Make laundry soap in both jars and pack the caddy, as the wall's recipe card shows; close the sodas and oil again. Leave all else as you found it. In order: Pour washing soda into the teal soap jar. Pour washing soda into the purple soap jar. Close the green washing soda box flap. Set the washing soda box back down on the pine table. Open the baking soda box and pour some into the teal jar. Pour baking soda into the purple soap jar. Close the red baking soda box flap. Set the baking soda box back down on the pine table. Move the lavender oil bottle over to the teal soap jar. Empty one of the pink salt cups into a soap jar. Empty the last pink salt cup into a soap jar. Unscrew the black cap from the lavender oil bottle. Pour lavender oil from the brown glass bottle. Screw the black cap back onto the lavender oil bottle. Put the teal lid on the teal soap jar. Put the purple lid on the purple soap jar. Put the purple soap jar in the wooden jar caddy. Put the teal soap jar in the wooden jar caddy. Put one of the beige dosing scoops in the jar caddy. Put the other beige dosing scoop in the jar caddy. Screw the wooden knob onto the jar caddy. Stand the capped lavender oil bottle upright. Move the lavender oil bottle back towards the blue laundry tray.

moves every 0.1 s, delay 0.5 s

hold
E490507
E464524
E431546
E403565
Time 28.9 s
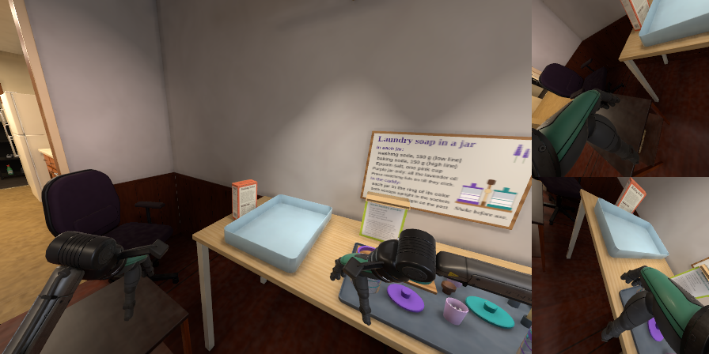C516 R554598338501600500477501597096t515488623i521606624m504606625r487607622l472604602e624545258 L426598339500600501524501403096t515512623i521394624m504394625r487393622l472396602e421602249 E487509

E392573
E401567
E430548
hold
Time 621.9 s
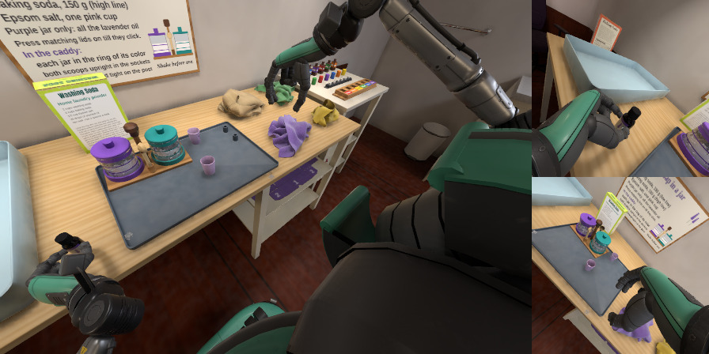C547 R516550358500600500416500555048t515515624i524578626m506578625r490540566l478539559e602534305 L403608289457538582589503545009t515469624i515435625m506455562r490457556l478459551e430599179 E458542

L500503500
L500504500
L500505500
L500505500
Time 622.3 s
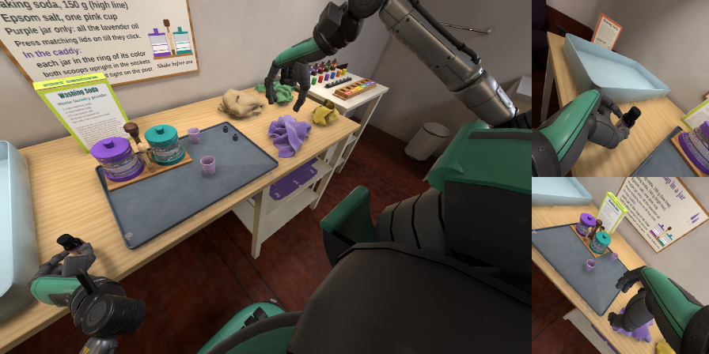C547 R516550358500600500416500555048t515515624i524578626m506578625r490540566l478539559e602534305 L403609289457538582589503545009t515469624i515435625m506455562r490457556l478459551e430599179 E458542

L500504500
L500504499
L500505499
L500505500
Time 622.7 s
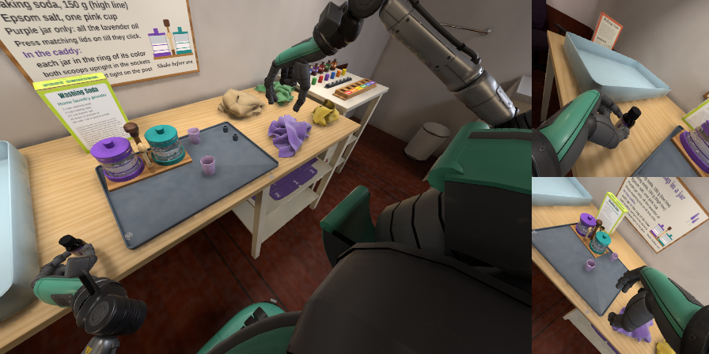C547 R516550358500600500416500555048t515515624i524578626m506578625r490540566l478539559e602534305 L403611289457538582589503545009t515469624i515435625m506455562r490457556l478459551e430599179 E458542

L500499500
hold
hold
hold
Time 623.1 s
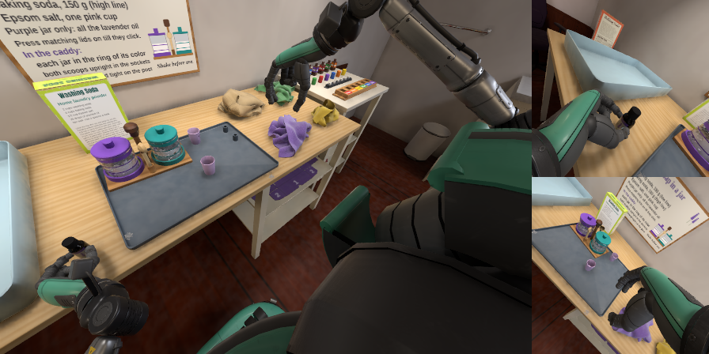C547 R516550358500600500416500555048t515515624i524578626m506578625r490540566l478539559e602534306 L403612289457537582589503545009t515469624i515436625m506455562r490457556l478459551e431599179 E458542

hold
hold
Lt502480493i503520493
Lt500497499i500504499
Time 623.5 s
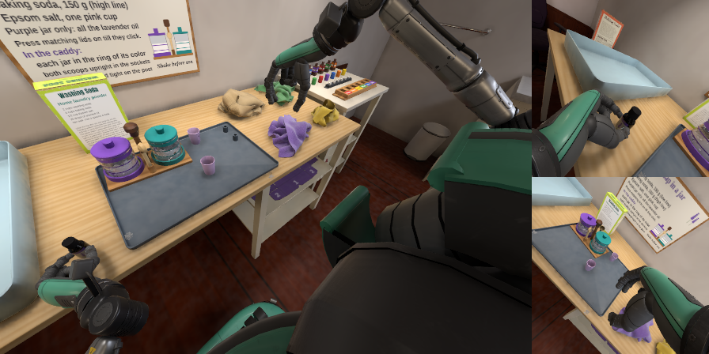C547 R516550358500600500416500555048t515515624i524578626m506578625r490540566l478539559e602534305 L404612289457538582589503545009t515469624i515436625m506455562r490457556l478459551e431599178 E458542

Lt500501500i500499500
Lt500501500i500499500
Lt500501500i500498500
Lt500502500i500498500
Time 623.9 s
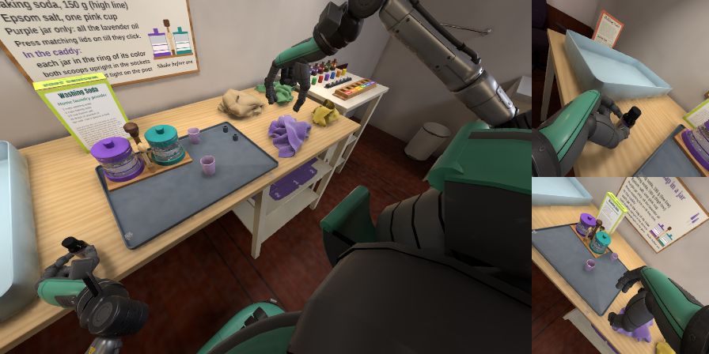C547 R516550358500600500416500555048t515515624i524578626m506578625r490540566l478539559e602534305 L404612289457538582589503545009t515469624i515435625m506455562r490457556l478459551e431599179 E458542

Lt500509500i500492500m500501503r500502502l500501502
Lt500513500i500488500m500501506r500501504l501503503
Lt500510500i500492500r500502507l501502505
Lm500500506
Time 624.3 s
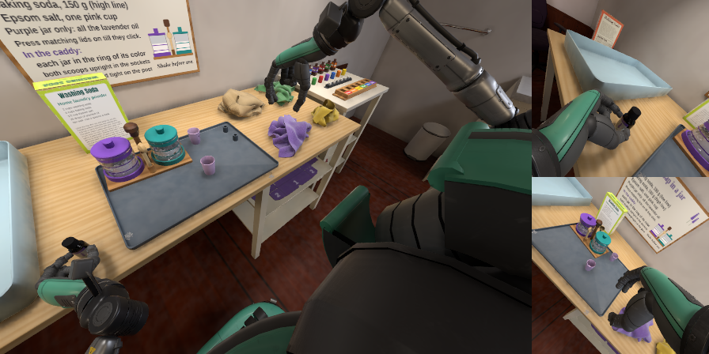C547 R516550358500600500416500555048t515515624i524578626m506578625r490540566l478539559e602534305 L404612289457538582589503545013t515472624i515433625m506455562r490457556l478459551e431599179 E458542

Lm500500506r500500504
Lm500500505r500500502l500500502
L500498499r500500502
L501495498l500500502
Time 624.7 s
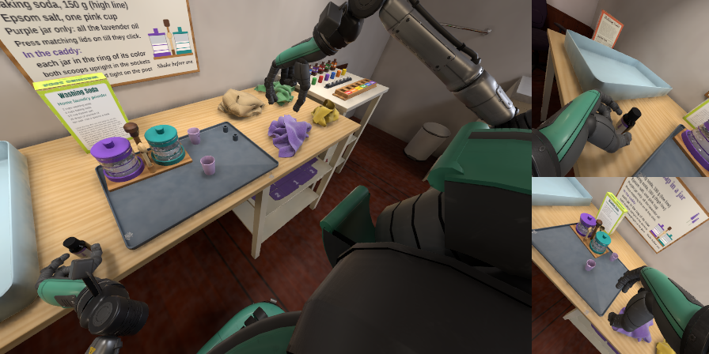C547 R516550358500600500416500555048t515515624i524578626m506578625r490540566l478539559e602534305 L404612289457538582589503545029t515483624i515422625m506456567r490459560l479461555e431599179 E458542

L502490496m500500501r500500502
L504483493r500501501l500500501
L505479492
L505478491
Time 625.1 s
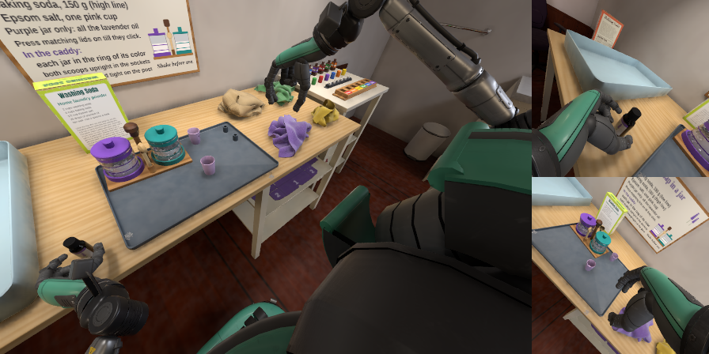C547 R516550358500600500416500555048t515515624i524578626m506578625r490540566l478539559e602534305 L404612289457538582589503545031t515485624i515422625m506456574r490459564l478461558e431599178 E458542

L504480492
L503485494e495497497
L502490497e495498498
hold
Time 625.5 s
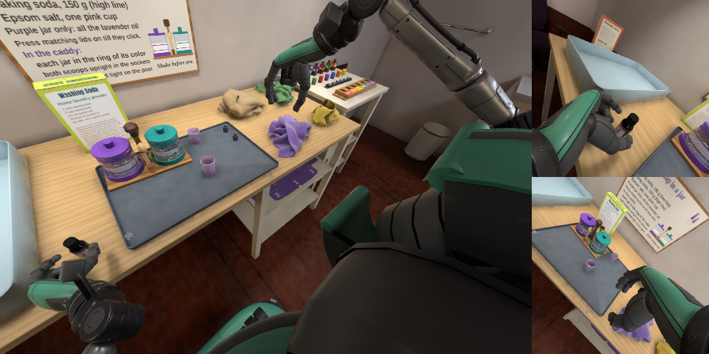C547 R516550358500600500416500555048t515515624i524578626m506578625r490540566l478539559e602534305 L405605286457538582589503545031t515485624i515422625m506456574r490460566l478461559e431599176 E458542

L500499500
hold
hold
Li500499500
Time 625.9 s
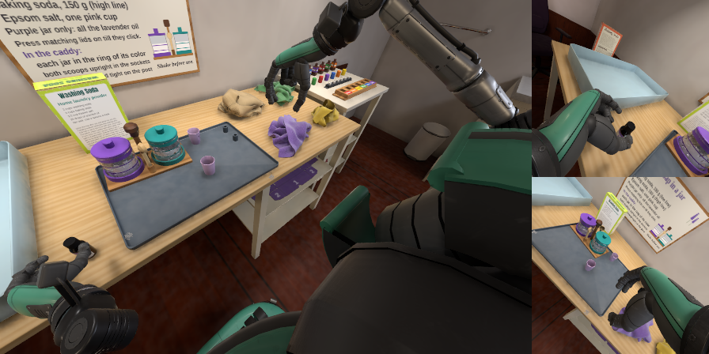C547 R516550358500600500416500555048t515515624i524578626m506578625r490540566l478539559e602534305 L406599284457538582589503545031t515485624i515422625m506456574r490460566l478461559e429598175 E458542

Lt500505501i501493501m499500508
Lt500514501i504483501m499493527
Lt500522500i506481500m499467545
Lt500521498i505484499m501443540
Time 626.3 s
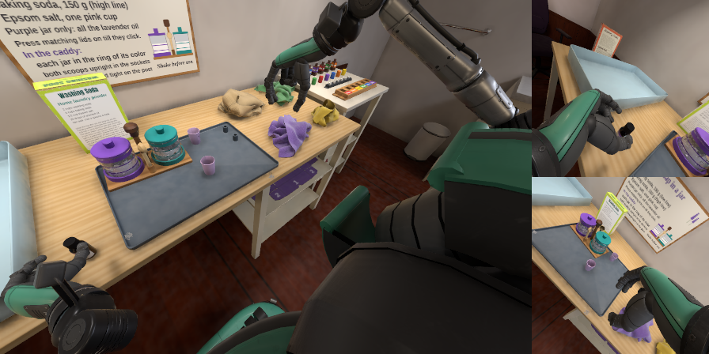C547 R516550358500600500416500555048t515515624i524578626m506578625r490540566l478539559e602534305 L406599284457538582589503545031t515485624i515422625m506456574r490460566l478461559e429598175 E458542

Li504492499m502446521
Lt500506498i503494498m500471503
Li502496499m500488499
hold
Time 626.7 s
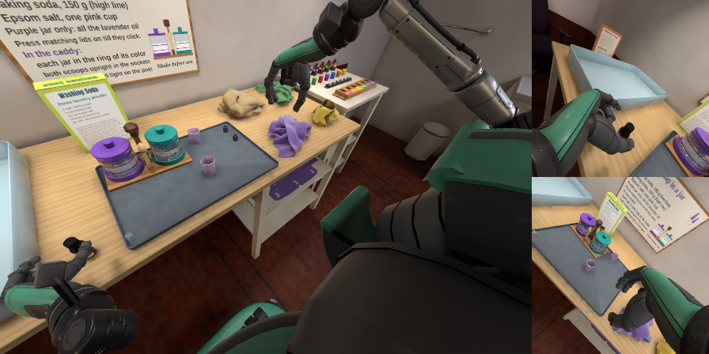C547 R516550358500600500416500555048t515515624i524578626m506578625r490540566l478539559e602534305 L406599284457538582589503545057t515499625i519405626m505449604r490460566l478461559e430598175 E458542

hold
L500491500499501500500t500489501i500510501m500507500
L499483501498503499500t500484502i500512501m500512500
L497477502493507496500t500483501i500512500m500512500
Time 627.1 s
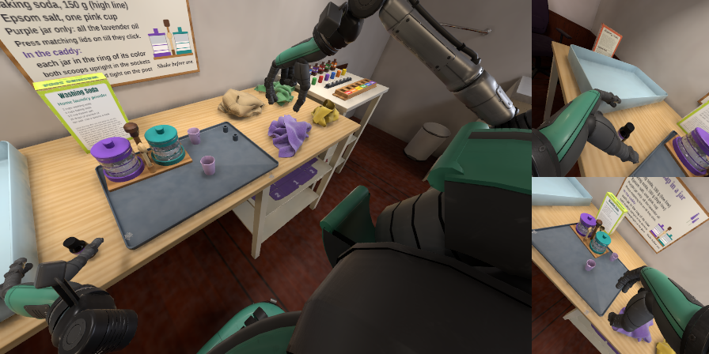C547 R516550358500600500416500555048t515515624i524578626m506578625r490540566l478539559e602534305 L406599284457538582589503545096t515512623i523395624m506396625r490460566l478461559e430598175 E458542

L495475503488512494500t500486500i500511500m500512500
L493481505482518491500t500488500i500513500m500512500e475487504
L492490507477522489500t500488500i500513500m500512500e470484508
L492494509474522489500t500489500i500512500m500512500e472485519
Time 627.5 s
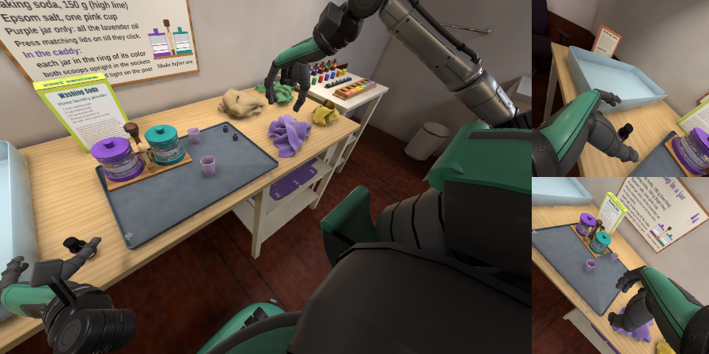C547 R516550358500600500416500555048t515515624i524578626m506578625r490540566l478539559e602534305 L406595284459539582590503543086t515503624i523403625m506401625r490460566l478461559e429597175 E458542

L493496510472518489500t500492500i500510500m500512500e476487534
L495497511469509492500t500498500i500505500m500505500e480487554
L499496513468502496500t500498500i500503500m500505500e477477564
L504495514476500499500t500498500i500502500m500502500l501500500e459451547
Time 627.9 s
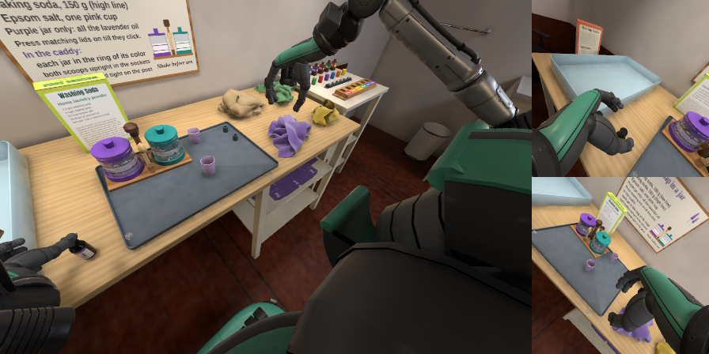C547 R516550358500600500416500555048t515515624i524578626m506578625r490540566l478539559e602534306 L405589286485563576598499520054t515486624i523419625m506416625r490460566l478461559e419593178 E458542

L499498505485497500500t501487497i500507499m500507498r500499498l501499499e449431519
L492501496489495500500t500498500i500501500m500501500r500499500l501500500e464442508
L494500497491496500500t500502500i500498500r500500501l500500501e482462510
L499500502492497500500t500506501e489469514
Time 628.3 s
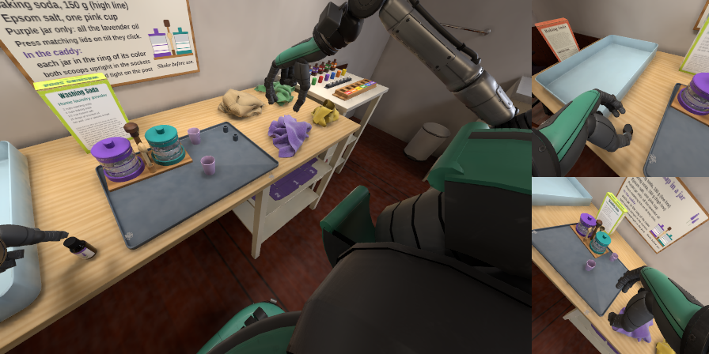C547 R516550358500600500416500555048t515515624i524578626m506578625r490540566l478539559e602534306 L404588289505591542599492506038t515479624i523428625m506426625r490460566l478461559e409585198 E458542

L499500503491497500500e491468515
L498499503491497500500e494469516
L498499503491497500500e497470517
L499499503489497500500e500469520
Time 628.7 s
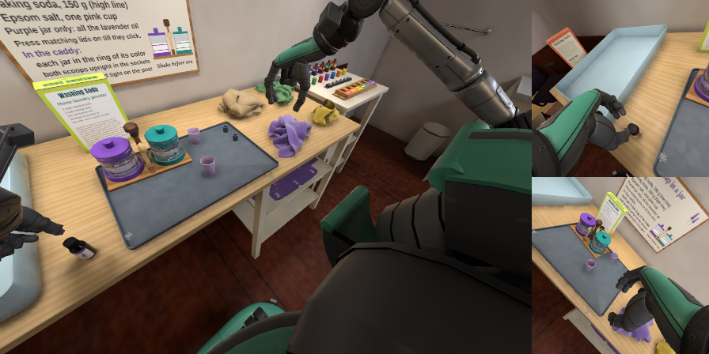C547 R516550358500600501416500555048t515515624i524578626m506578625r490540566l478539559e603534306 L403588290503597524599495512030t515475624i523430625m506430625r490459566l479461559e394562206 E458542

L498499503489497501500e502471520
L499499502
L500499501498500500500
hold
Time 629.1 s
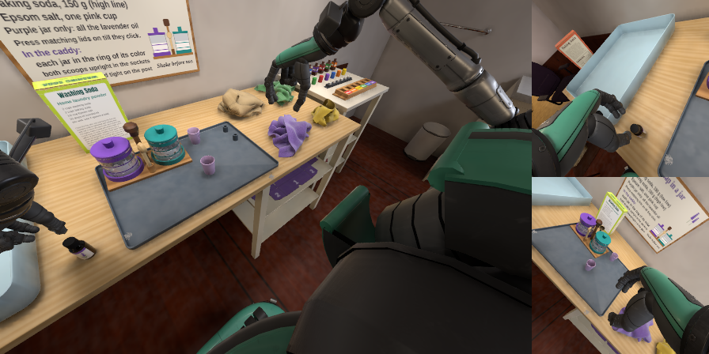C547 R516550358500600500416500555048t515515624i524578626m506578625r490540566l478539559e602534305 L402588291501599511598497517034t515478624i523428625m506429625r490460566l479461560e391549213 E458542

hold
L501507500e500496501
L501515500e500493501
L501523500e500493502
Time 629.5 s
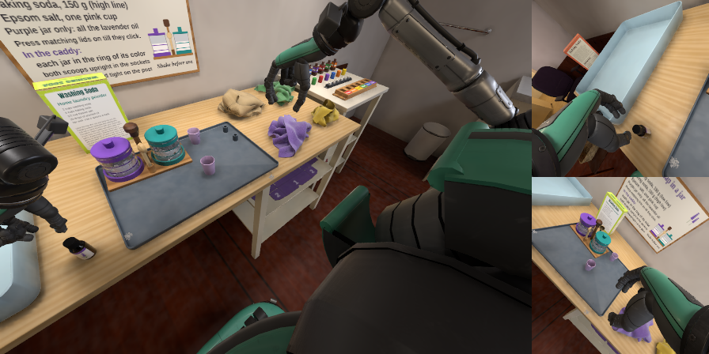C547 R516550358500600500416500555048t515515624i524578626m506578625r490540566l478539559e602534305 L402588291500600500598500520034t515478624i523428625m506429625r490460566l479461560e392541218 E458542

L502529500e501494505
L502528500500499500500e502495506
L501521500e502499504
L500513500
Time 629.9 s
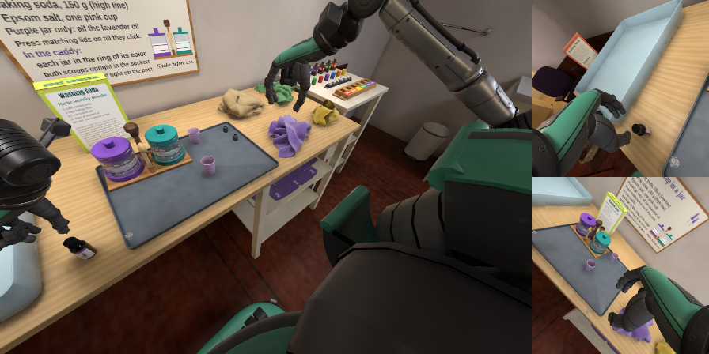C547 R516550358500600500416500555048t515515624i524578626m506578625r490540566l478539559e602534305 L402591292500600500598500520034t515478624i523428625m506429625r490460566l479461560e392540219 E458542

L501508499
hold
L500501500
hold
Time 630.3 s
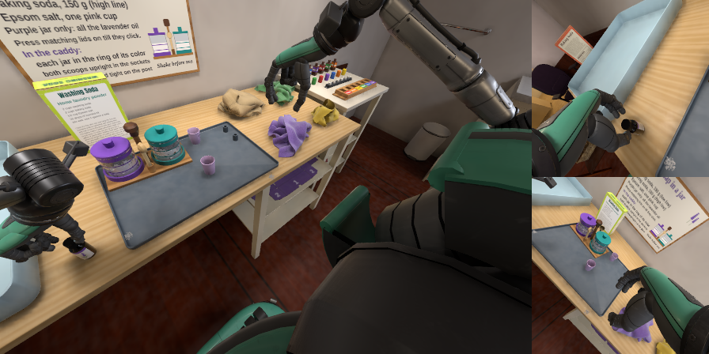C547 R516550358500600500417500555048t515515624i524578626m506578625r490540566l478539559e602534305 L403603292500600500598500520034t515478624i523428625m506429625r490460566l479461560e393538221 E458542

hold
Lt500498500i500502500m500502500
Lt500496500i500504500m500505500
hold
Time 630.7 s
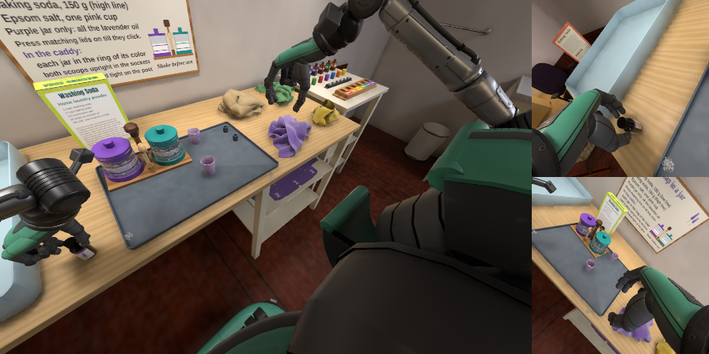C547 R516550358500600500416500555048t515515624i524578626m506578625r490540566l478539559e602534305 L403605292500600500598500520034t515478624i523428625m506429625r490460566l479461560e393539221 E458542

Lt500496500i500504500m500505500
Li500504500m500505500
Lt500497500i500504500m500505500
Lt500497500i500504500m500505500
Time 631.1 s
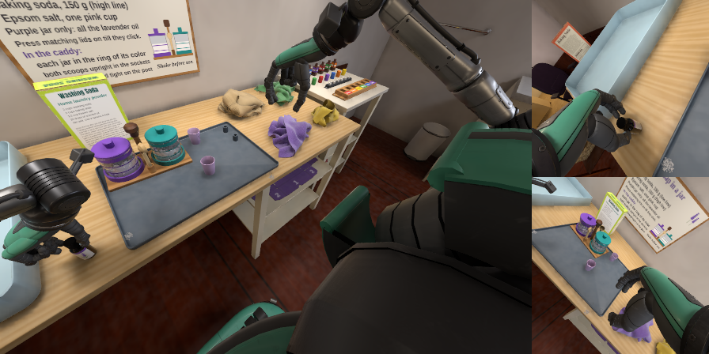C547 R516550358500600500416500555048t515515624i524578626m506578625r490540566l478539559e602534305 L403605292500600500598500520030t515476624i523430625m506431625r490460566l479461560e393539221 E458542

Lt500497500i500504500m500505500
Lt500497500i500504500m500505500
Lt500501500i500505500m500503500
Lt500495499i500501500m500501499r500500499
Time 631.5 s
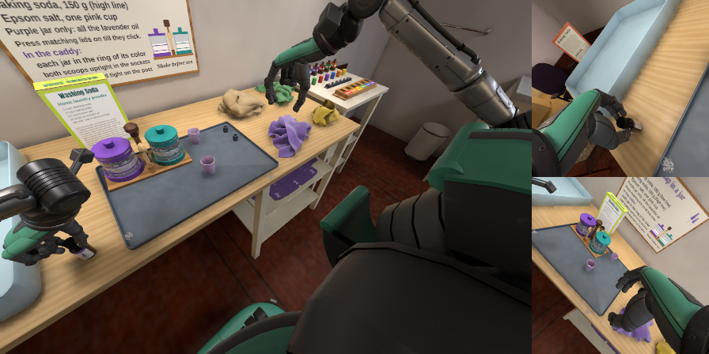C547 R516550358500600500416500555048t515515624i524578626m506578625r490540566l478539559e602534305 L403605292500600500598500520021t515472624i523435625m506437625r490460566l479461560e393539221 E458542

Lt501489497i499502499m500503498r500500497l500500498
Lt501483495i499504498m500505497l501500497
Lt501486496i499506498r500500497
Li499508497m500507497r500500497l501499497
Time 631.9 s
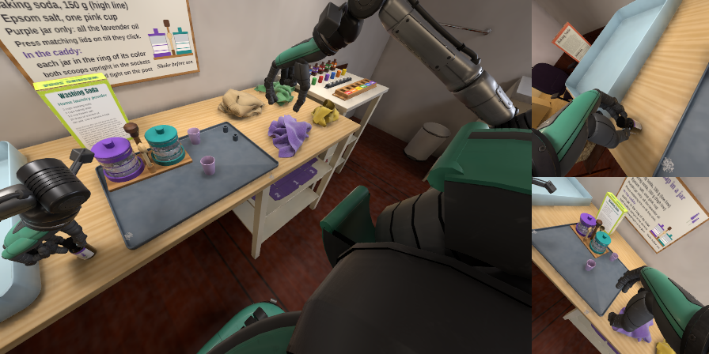C547 R516550358500600500416500555048t515515624i524578626m506578625r490540566l478539559e602534305 L403605292500600500598500520016t515472625i524439626m506442626r490460566l479461560e393539221 E458542

Lr500500497
Lt500492498i499506498m499504498r500500497l500500498
Lm499504499r500500497l500500498
Lt501491498l500500498
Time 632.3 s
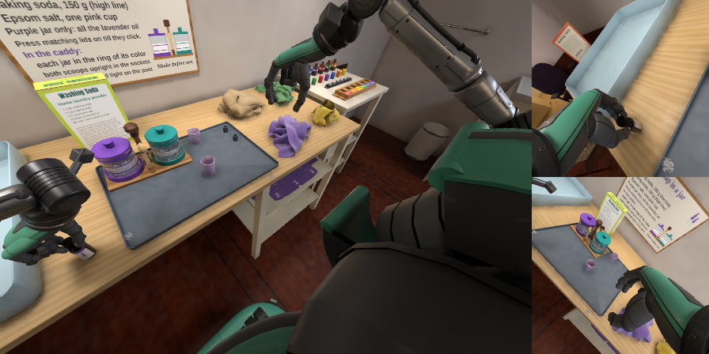C547 R516550358500600500416500555048t515515624i524578626m506578625r490540566l478539559e602534305 L403605292500600500598500520014t515468624i524438626m506442625r490460563l479461557e393539221 E458542

Lt501488497i499507498m500505498r500499498l500499498
L500502500t502481494i498510497m500508496
L500504500t502479493i498511497m500509496l500499499
L500505499t502479493i498512496r499499499l500499499
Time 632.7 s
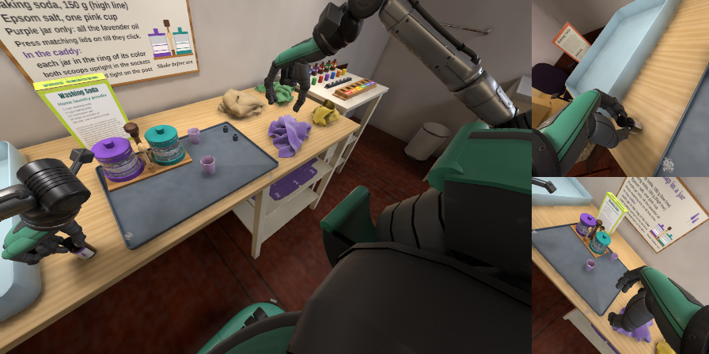C547 R516550358500600500416500555048t515515624i524578626m506578625r490540566l478539559e602534305 L403605292500600500598500520014t515469624i524439625m506442625r490460560l479460554e393539221 E458542

L500506499t503476491i498513496m499510496
Lt503472489i498514495m499511495l500499499
L500505500500503499500t504470487i498515494m499512494r500499499
L500505500500512499500
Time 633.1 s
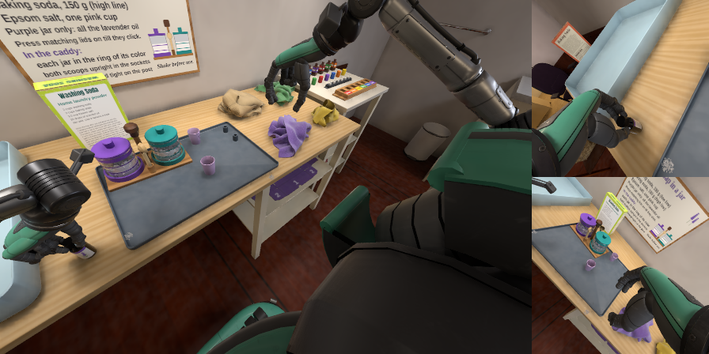C547 R516550358500600500416500555048t515515624i524578626m506578625r490540566l478539559e602535306 L403605292500600500598500520013t515469624i523439625m506443625r491459558l479459552e393540221 E458542

L499505499500520499500r500499499
L499505499500524499500
L499505499500526499500
L499504500500526499500t502473489i496519493m501507497
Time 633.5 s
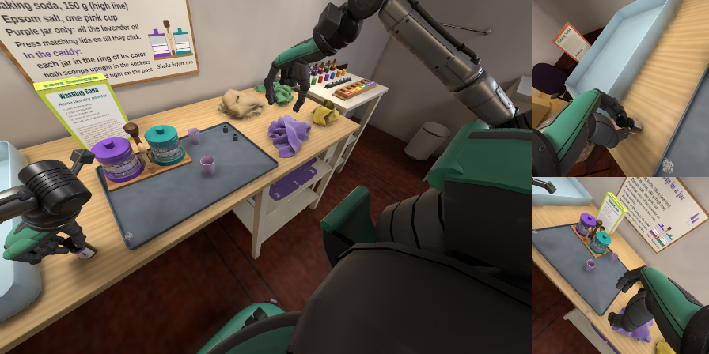C547 R516550358500600500416500555048t515515624i524578626m506578625r490540566l478539559e602535306 L402605292500600501598500519012t515468624i524440625m505444624r490458557l478458551e393540221 E458542

L500505500500525499500
L500505500500525499500
L500505500500526499500
L499504500500526499500t499473488i497520492m500505498
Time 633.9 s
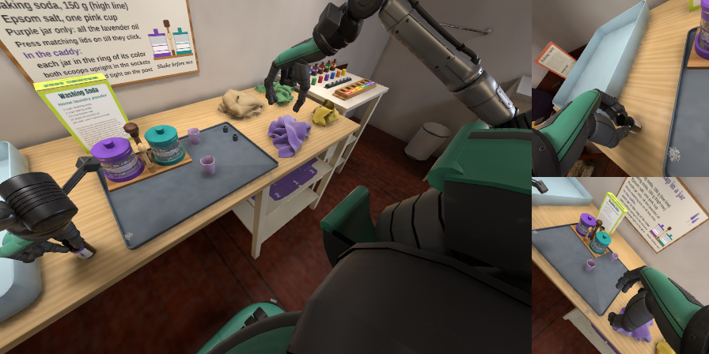C547 R516550358500600500416500555048t515515624i524578626m506578625r490540566l478539559e602535306 L402605292500600500599500486009t517466623i525438626m504447623r490457556l478458551e390538214 E458542

L500504500500526499500
L500504501501525500500
L500505500501525499500m500504499
L500505500500526499500
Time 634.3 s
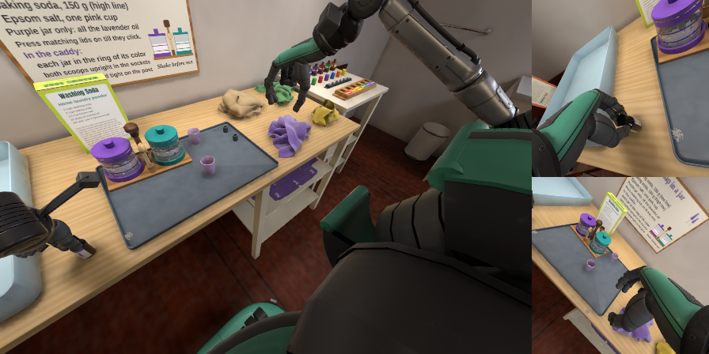C547 R516550358500600500416500555048t515515624i524578626m506578625r490540566l478539559e602535306 L402606292500600500587500451009t518467623i523437626m506448622r490457556l478458551e387537204 E458542

L500505500500523499500t498473489
L500505500500514499500
hold
hold
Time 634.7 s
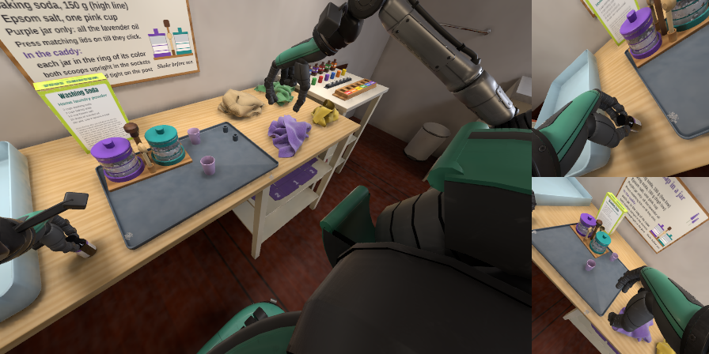C547 R516550358500600500416500555048t515515624i524578626m506578625r490540566l478539559e602535306 L402606293500600500563500422009t518467623i524437626m505448623r490457556l478458551e386536196 E458542

Lt497472488i497520492m500503499
hold
L500499500500500500500
L500497499
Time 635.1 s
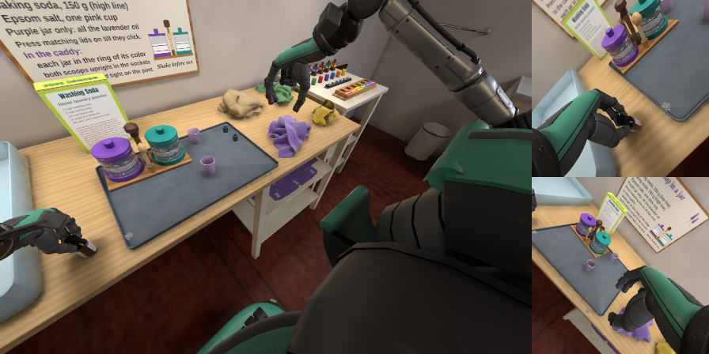C547 R516550358500600500416500555048t515515624i524578626m506578625r490540566l478539559e602535306 L401606293500600500545500411009t518467624i524438626m505448623r490457556l478458551e386536192 E458542

L501490499
L501479500t504483494i496517494m501506498
L503470504500499500500t506485495i496516494
L506465509499497500500
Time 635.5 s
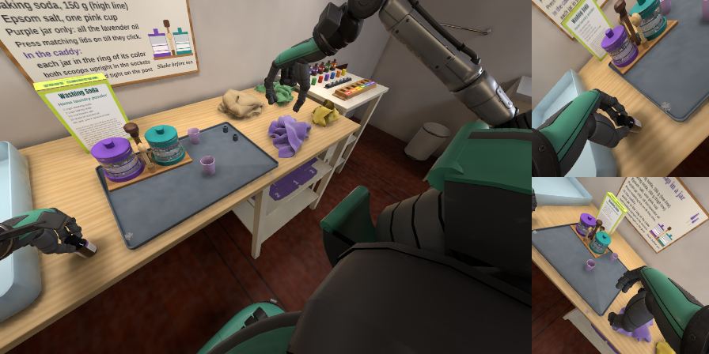C547 R516550358500600500416500555048t515515624i524578626m506578625r490540566l478539559e602535306 L401605293500600500545500411009t514466623i525438625m505446624r490457556l478458551e386536192 E458542

L511463517499493500500t505483494m500506497e501483521
L516460525499490500500t504481493i496517493e503480532
L519459529500488500500t504478491i496518492m499506496e506480538
L520460529500488500500t505475490i495520492m499508496
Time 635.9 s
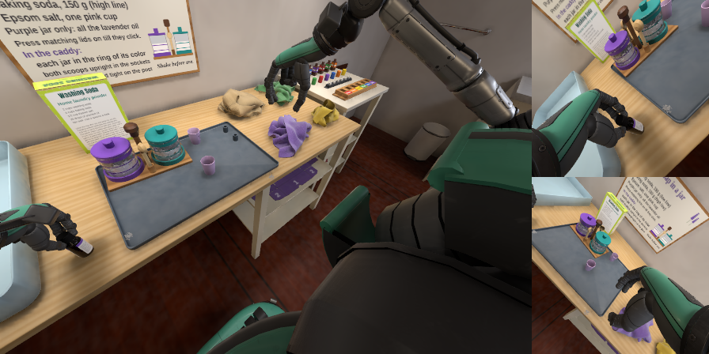C547 R516550358500600500416500555048t515515624i524578626m506578625r490540566l478539559e602534306 L402598293500600500545500411009t511465623i525438626m506444626r490457556l478458551e386533191 E458542

L517466525500490500500t504482494i496516494m500504499
L512476517500493500500t505481493i496517494m501504499
L506487509500496500500i497518493
L502495504
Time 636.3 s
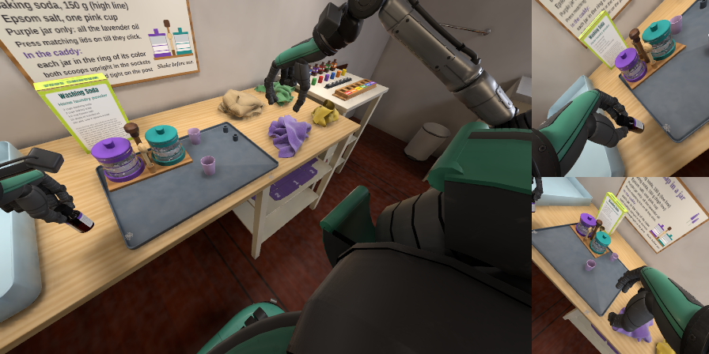C547 R516550358500600500416500555048t515515624i524578626m506578625r490540566l478539559e602534305 L409581302500600500557500418010t513466623i525439625m506445625r490457556l478458551e388525203 E458542

Lm500503498
hold
hold
hold
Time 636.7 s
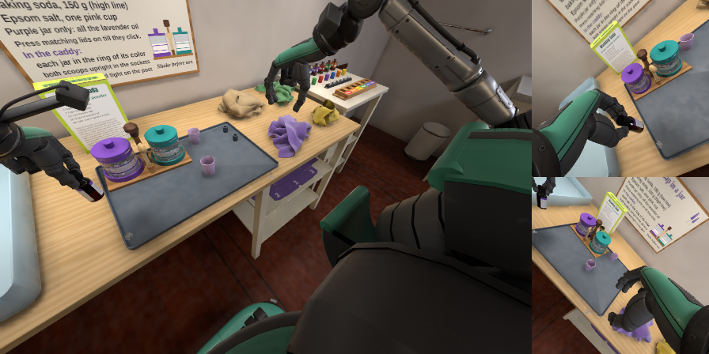C547 R516550358500600500416500555048t515515624i524578626m506578625r490540566l478539559e602534305 L414570310500600500566500425010t516467624i524437626m506446625r490457556l478458551e391520214 E458542

B502502500
B508507500
B515513499
L496501500 B522519499
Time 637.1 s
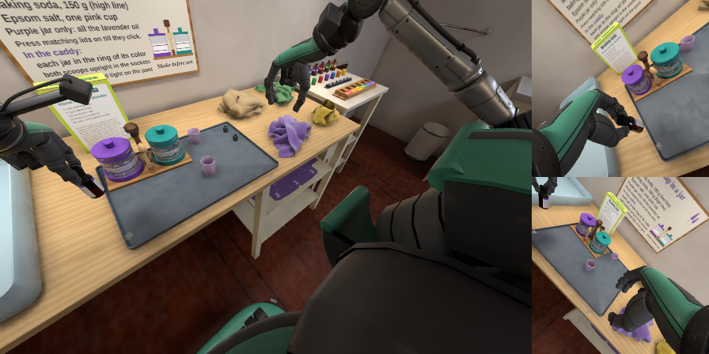C547 R516550358500600500416500555048t515515624i524578626m506578625r490540566l478539559e602534305 L414570311500600500566500425010t516467624i524437626m506446625r490457556l478458551e391520215 E458542

B527524499
B532529498
B536532498
B538534498
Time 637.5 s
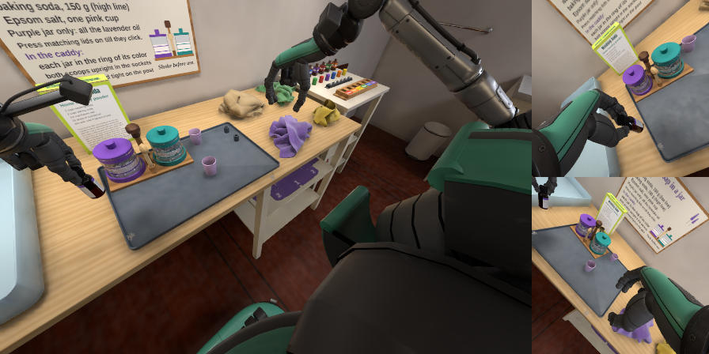C547 R516550358500600500417499555048t515515624i524578626m506578625r490540566l478539559e601535306 L414569311500600500566500425010t516467624i524437626m506446625r490457556l478458551e390521215 E458542

B539534498
B539534498
Lt501480492m500502499 B538533498
B535531498
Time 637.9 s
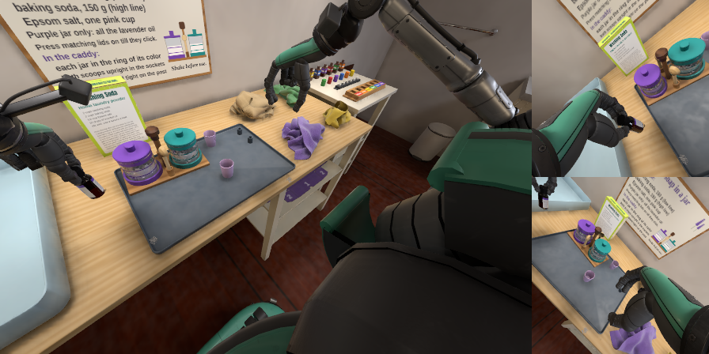C547 R516550358500600500416500555048t515515624i524578626m506578625r490540566l478539559e602535306 L414570311500600500566500425010t516467624i524437626m506446625r490457556l478458551e391520215 E458542

B531528498
B526523499
B520518499
B514512499
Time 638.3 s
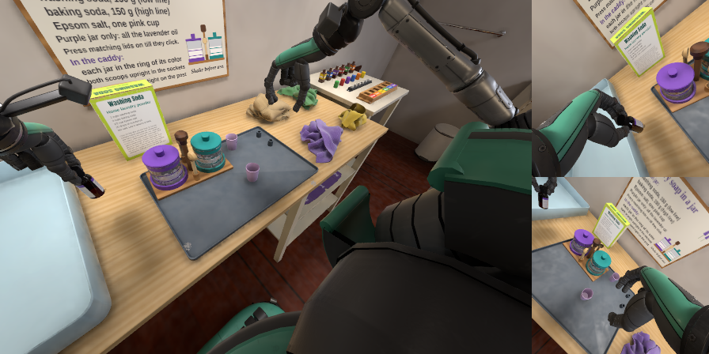C547 R516550358500600500416500555048t515515624i524578626m506578625r490540566l478539559e603534305 L414570310500600500566500425010t516467624i524437626m506446625r490457556l478458551e391520215 E458542

B507506499
hold
hold
hold
